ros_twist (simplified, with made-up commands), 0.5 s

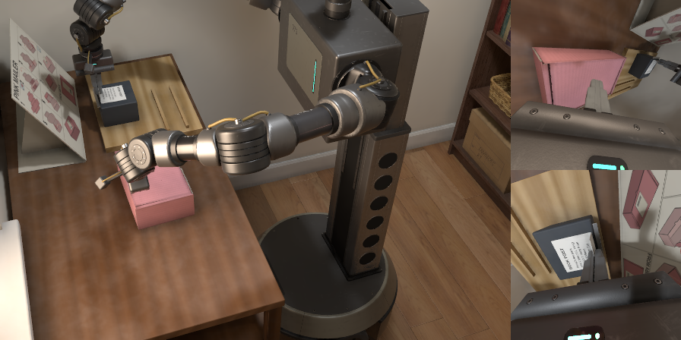R 636 -362 905, 1 0 -100, 100 -1 1, 0. L 611 58 924, -6 -64 -76, 0 -77 64, 0. Base. Camera 750 1309 2096, -26 -68 -69, -94 34 2

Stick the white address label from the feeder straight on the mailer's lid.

right_twist: {linear: {x: -0.016, y: 0.001, z: 0.060}, angular: {x: 0.00, y: 0.00, z: 0.00}}
right_gripper: {position: 0.000}
left_twist: {linear: {x: 0.000, y: 0.000, z: 0.000}, angular: {x: 0.00, y: 0.00, z: 0.00}}
left_gripper: {position: 0.000}
cmd_vel: {linear: {x: 0.000, y: 0.000}, angular: {z: 0.000}}
